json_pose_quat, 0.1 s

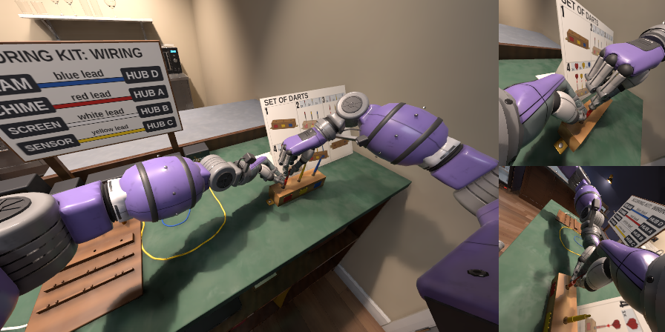R 466 -296 111, 8 17 -98, 24 95 19, 0, tips 13 39 124, 17 54 126, 7 44 70, -10 40 63. L 477 -284 78, -41 -70 -58, -87 50 0, 0, tips 11 -42 124, 17 -49 125, 6 -44 67, -10 -41 60. Base. Head -24 38. Camera 171 -34 430, 72 -32 -62, -41 -91 0
{"right": {"position": [0.466, -0.296, 0.111], "rotation": [0.031, 0.124, 0.988, 0.090], "gripper": 0.000, "thumb": [0.013, 0.039, 0.124], "index": [0.017, 0.054, 0.126], "middle": [0.007, 0.044, 0.070], "ring": [-0.010, 0.040, 0.063]}, "left": {"position": [0.477, -0.284, 0.078], "rotation": [0.397, 0.445, -0.770, 0.228], "gripper": 0.000, "thumb": [0.011, -0.042, 0.124], "index": [0.017, -0.049, 0.125], "middle": [0.006, -0.044, 0.067], "ring": [-0.010, -0.041, 0.060]}, "base": [0.000, 0.000, 0.000], "head": [-0.424, 0.665]}

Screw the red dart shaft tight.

{"right": {"position": [0.465, -0.296, 0.111], "thumb": [0.016, 0.037, 0.124], "index": [0.016, 0.056, 0.126], "middle": [0.007, 0.044, 0.071]}, "left": {"position": [0.474, -0.287, 0.076], "rotation": [0.397, 0.444, -0.771, 0.227], "thumb": [0.015, -0.046, 0.123], "index": [0.018, -0.044, 0.123]}, "head": [-0.422, 0.664]}
